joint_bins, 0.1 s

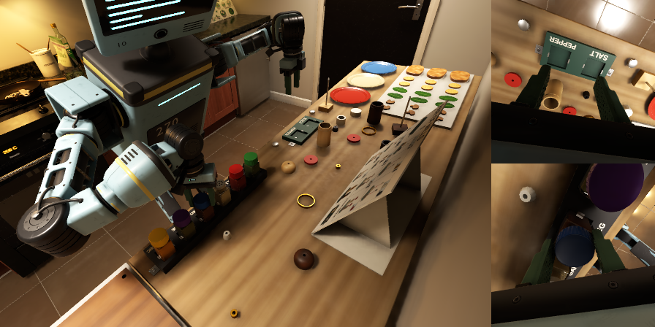R joints 101 45 -73 129 -95 102 133, 383 -174 932, 0 -1 -100, -78 -63 0, 49. L joints 133 84 -86 130 -75 104 -127, 344 378 1041, 1 0 -100, -9 100 0, 58. Torso joints 411. Base. Camera 843 -455 1479, -53 56 -64, 77 62 -10

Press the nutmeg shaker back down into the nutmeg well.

129 128 129 128 129 129 128 114 128 128 128 128 128 128 128 135 128 128 128 128
